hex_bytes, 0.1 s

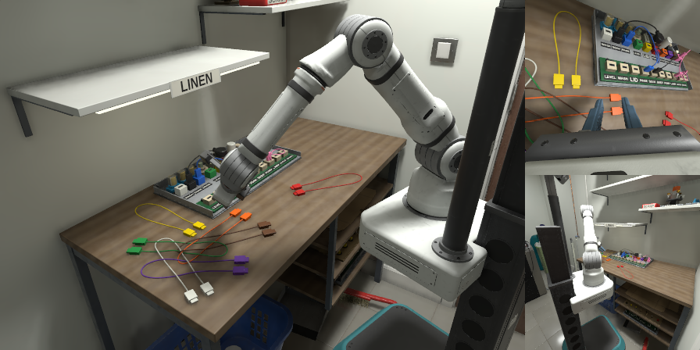R -114 534 896, -22 70 67, 54 -49 69, 31. Base. Camera 651, -2 47 88, 100 4 0

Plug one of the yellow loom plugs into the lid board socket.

77675E7FC8046547B6B88800800800
